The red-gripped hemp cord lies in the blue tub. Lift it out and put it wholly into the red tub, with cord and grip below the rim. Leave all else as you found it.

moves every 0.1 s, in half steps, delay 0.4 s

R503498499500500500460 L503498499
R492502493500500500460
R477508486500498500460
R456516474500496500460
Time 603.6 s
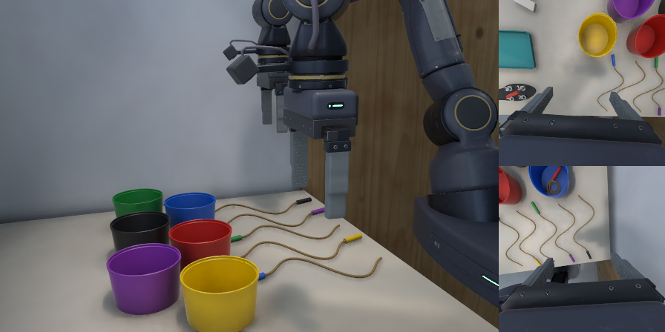C514 R511536475500600500480500598110e584456496 L518542374500600500480500598110e589458353

R439520462500496500460
R427526454500494500460 L502500501
R419528451499494502460
R417530451499494502461
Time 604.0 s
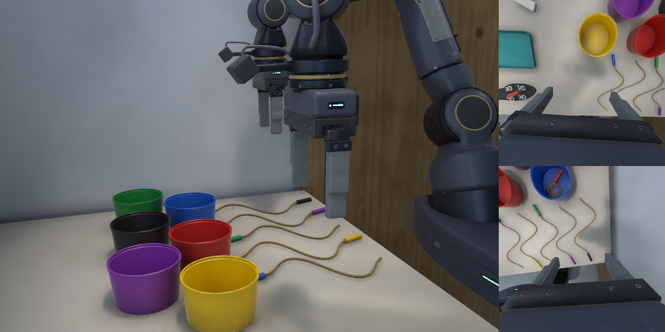C514 R508538474501600500479500598080e581456496 L518542374500600500480500598110e589458353

R419530453499494502500
R421534454499494502500
R424542455501494503500
R431548460501494503500
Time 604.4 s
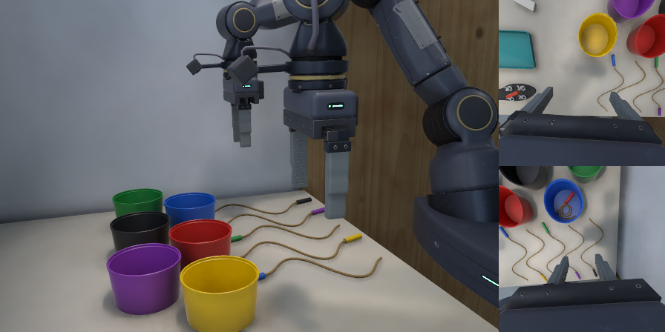C514 R492543464501600500475500597043e565462492 L518542374500600500480500598110e589458353

R442550465499494502500
R458542475
R470530481499498502500
R482516490
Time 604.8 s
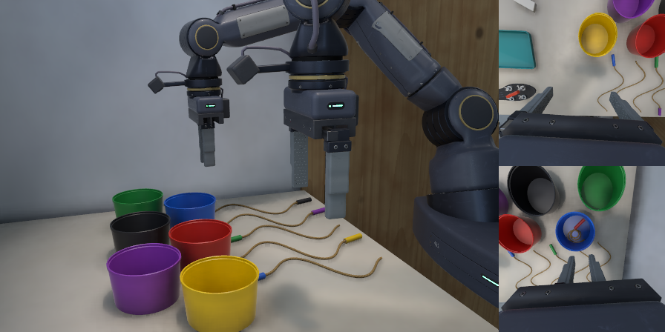C514 R476551454500600500471500596026e548472484 L518542374500600500480500598110e589458353

R491508495
hold
R501500498500498500500
hold
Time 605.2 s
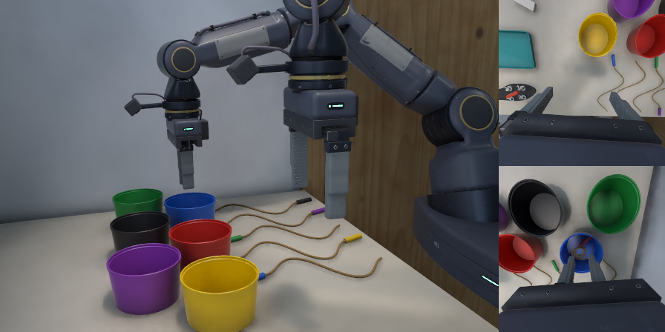C514 R467560449500600500469500595026e539481478 L518542374500600500480500598110e589458353

hold
hold
hold
R504498501
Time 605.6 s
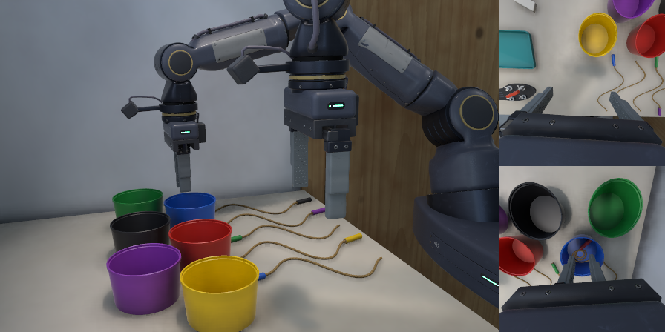C514 R466560449500600500468500595026e537483477 L518542374500600500480500598110e589458353

hold
R504496501
hold
R503498499
hold
R504502499501500498493
R509512503503500491500
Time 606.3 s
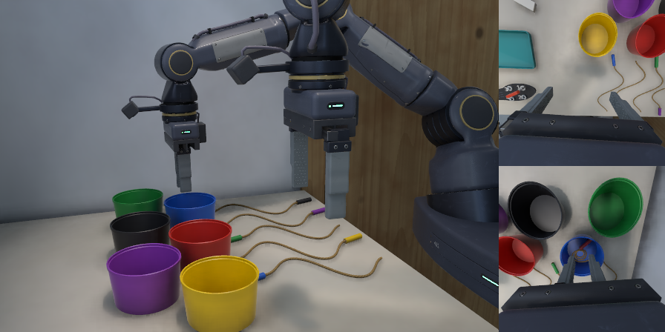C514 R467560449500600500468500595026e537482478 L518542374500600500480500598110e589458353

R514526509506500481500
R517536512509500473500
R521542513510500470500
R523546514511500468500
R521546512510502470500
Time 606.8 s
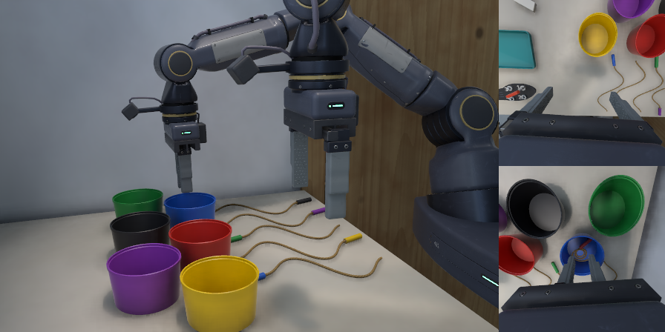C514 R467561449503600501468500595026e537483477 L518542374500600500480500598110e589458353

R514544507507500479500
R507540504503500491500
R505530504
R504520501
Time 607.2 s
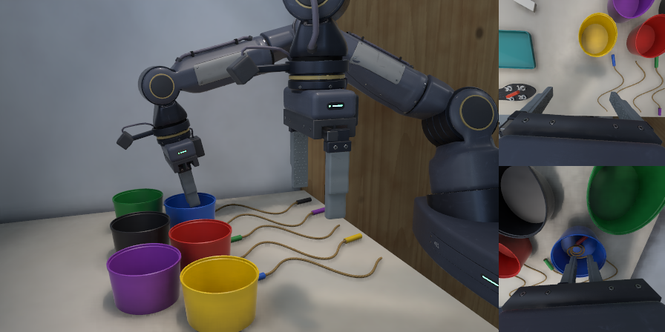C514 R471570452523597508468500595019e530494472 L518542374500600500480500598110e589458353

R503510499
hold
hold
hold
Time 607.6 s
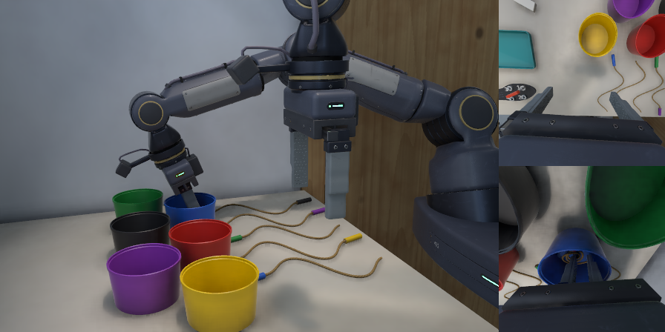C514 R472578453533594511469500595019e526502470 L518542374500600500480500598110e589458353

R501498498500500500481
hold
hold
R502498501
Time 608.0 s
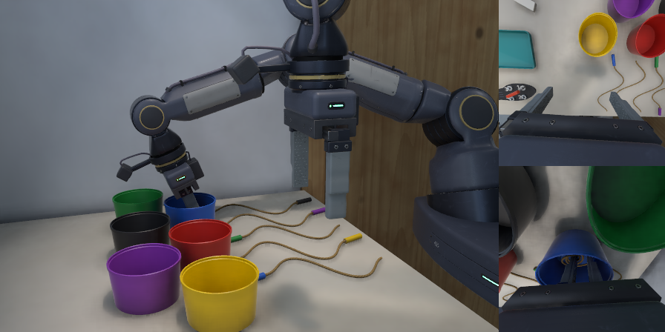C514 R473579453533594511469500595019e526503470 L518542374500600500480500598110e589458353

hold
hold
hold
hold
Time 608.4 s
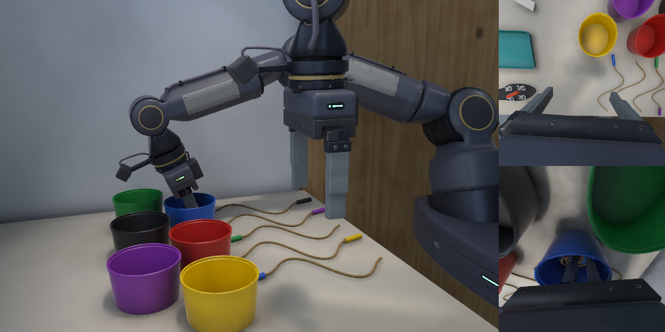C514 R472579453533594511469500595008e526503469 L518542374500600500480500598110e589458353

hold
R503480499
R503460499
R503436499
R504420501
R502402501499500502500
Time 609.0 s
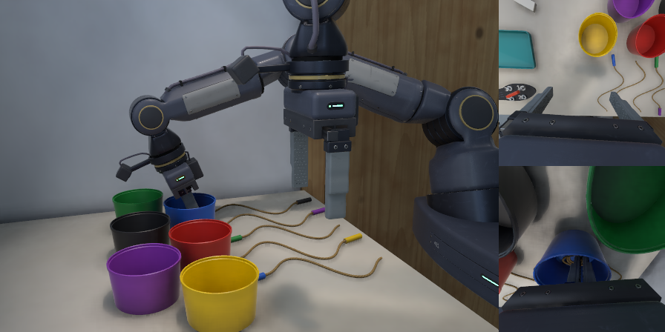C514 R472579453533594511469500595004e526503469 L518542374500600500480500598110e589458353

R502394501501500504500
R503392499499500508500
R504394499499500510500
R504396489499500510500
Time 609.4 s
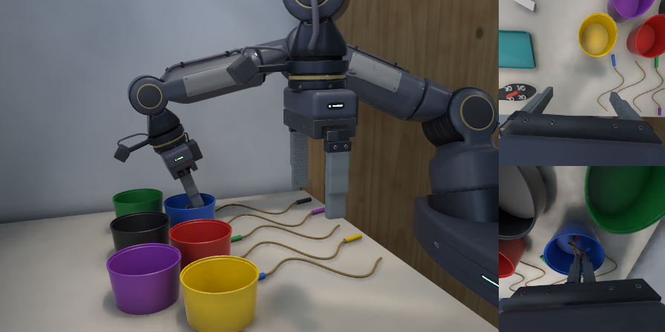C514 R472568453532594511469500595004e528498469 L518542374500600500480500598110e589458353

R506410477499500510500
R509440450497500509500
R512470428497500509500
R513496413497500508500e507496473
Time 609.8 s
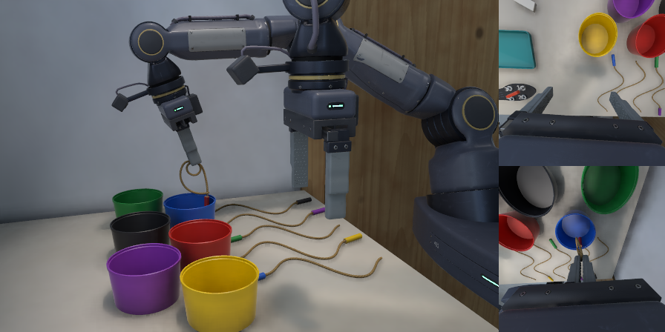C514 R472546453527596510469499595004e532489469 L518542374500600500480500598110e589458353

R514502410496500507500
R513506412496500507500
R513506412496500507500
R513506413496500507500
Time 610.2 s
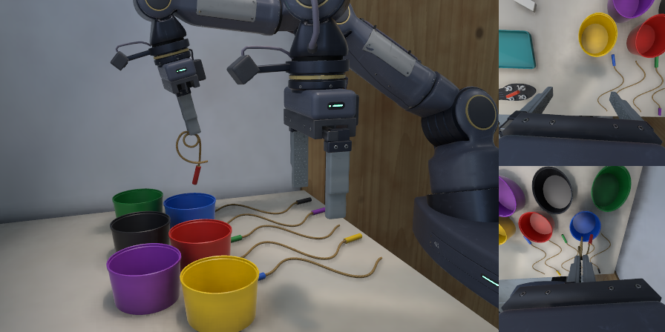C514 R474533444521597509469498595004e535484464 L518542374500600500480500598110e589458353

R512504422496498507500
R509502442
R507500460497500503500
R505502479
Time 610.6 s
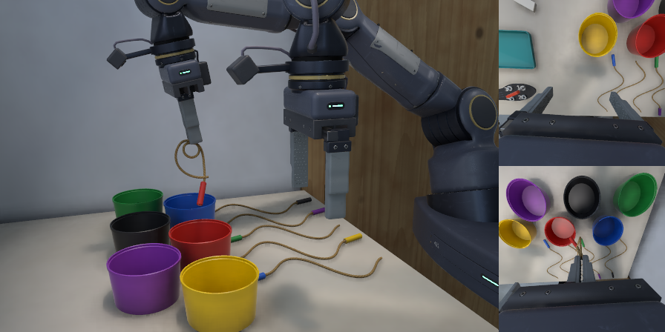C514 R476534425516599506469499595003e537484457 L518542374500600500480500598110e589458353

R504500489499500502500
R502498494499500502500
R503498499
hold
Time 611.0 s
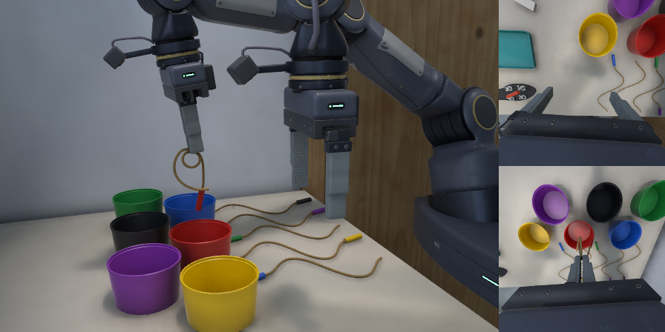C514 R478535412512599504468500595003e537485451 L518542374500600500480500598110e589458353

hold
hold
hold
hold
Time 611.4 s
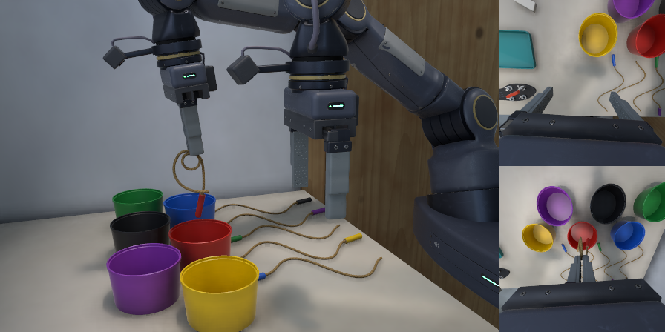C514 R478535410511599504469500595003e538485450 L518542374500600500480500598110e589458353

hold
hold
hold
hold
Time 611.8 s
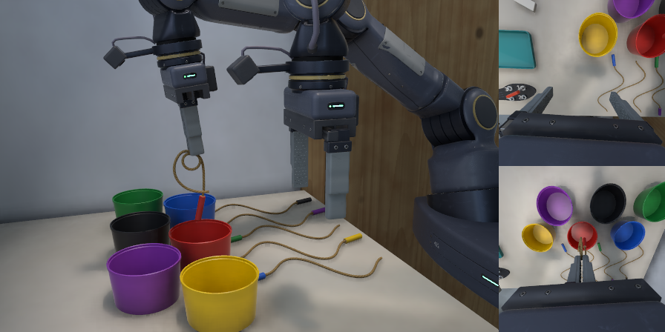C514 R478535410511599504469500595003e538485450 L518542374500600500480500598110e589458353

hold
hold
hold
R503516503
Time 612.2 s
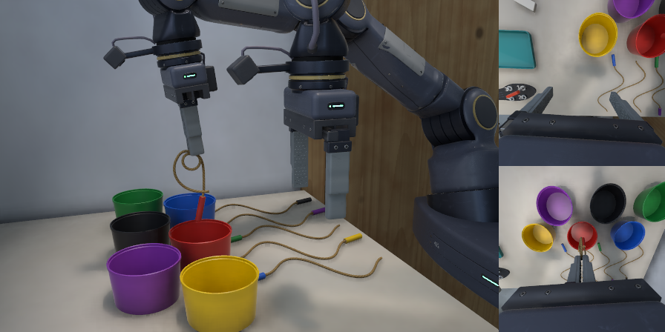C514 R478535410511599504469500595003e538485450 L518542374500600500480500598110e589458353

R504534506
R506552508
R504562506
R503570503
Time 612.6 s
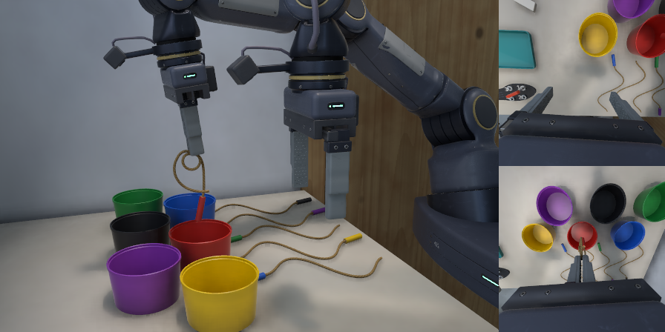C514 R478535410511599504469500595003e538485450 L518542374500600500480500598110e589458353

R502572501
R502568501
R502564501
R502558501
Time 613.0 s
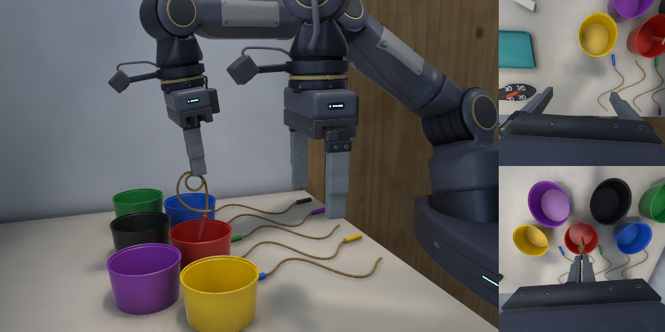C514 R479545412512599504468500595003e537484453 L518542374500600500480500598110e589458353

R500554500
R500552500
R500554500
R500546500
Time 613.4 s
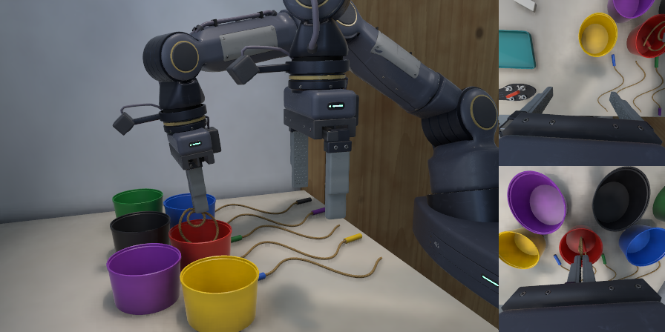C514 R479560412512599504469500595003e535487454 L518542374500600500480500598110e589458353

R502534501
R502518501
hold
hold
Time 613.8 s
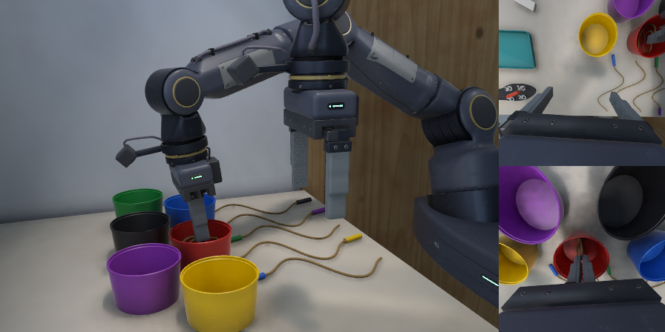C514 R478571412512599504468500595003e533491454 L518542374500600500480500598110e589458353

hold
hold
R502498501500500500517
hold
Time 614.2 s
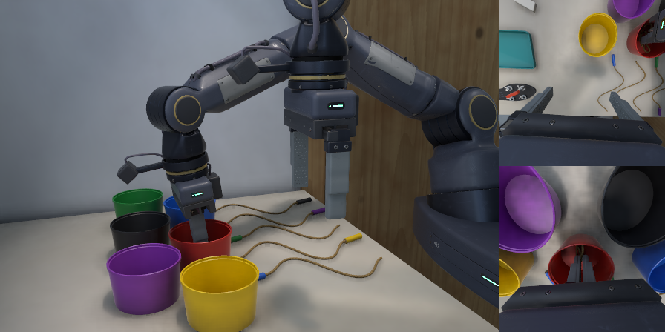C514 R478576412511599504469500595003e532493454 L518542374500600500480500598110e589458353

hold
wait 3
R502488501
R502470501
R503448499e506488506
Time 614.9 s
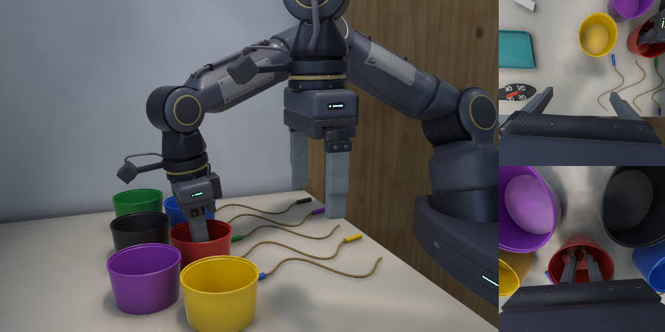C514 R478576412512599504469500595020e532493454 L518542374500600500480500598110e589458353

R503428499
R501416503
R502416501
R502428501
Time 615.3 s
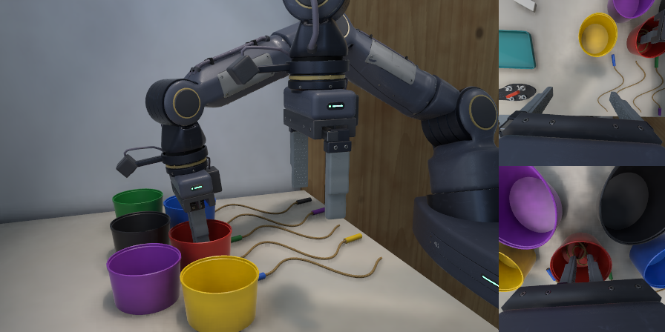C514 R478572412512599504468500595020e532492454 L518542374500600500480500598110e589458353

R502444501
R502466501
R502486501
hold
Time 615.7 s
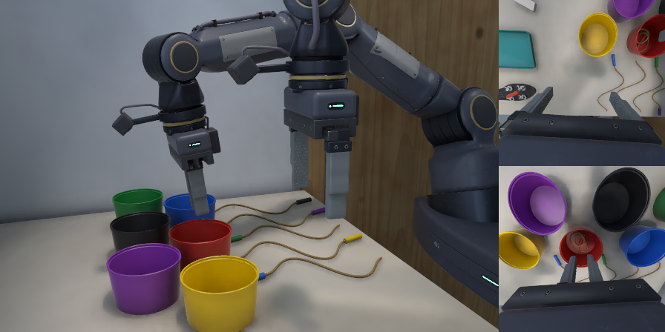C514 R478556411511599504469500595020e535487455 L518542374500600500480500598110e589458353

hold
hold
hold
hold
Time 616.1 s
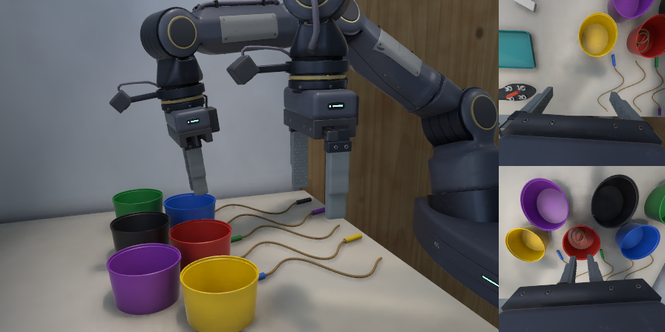C514 R478550411512599504469500595020e536486454 L518542374500600500480500598110e589458353

hold
hold
hold
hold
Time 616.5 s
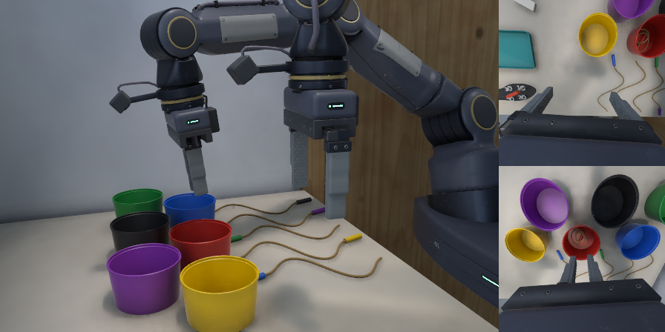C514 R478550411512599504469500595020e536486454 L518542374500600500480500598110e589458353

hold
hold
hold
hold
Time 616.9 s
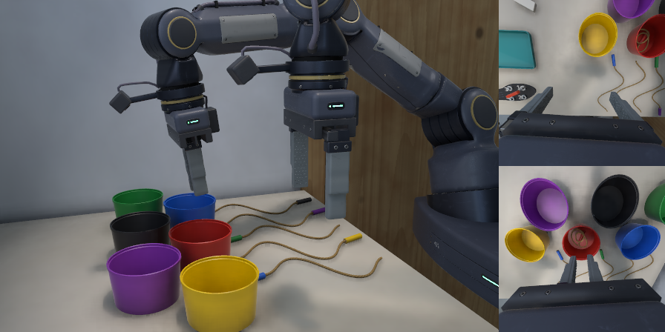C514 R478550411512599504469500595020e536486454 L518542374500600500480500598110e589458353

done
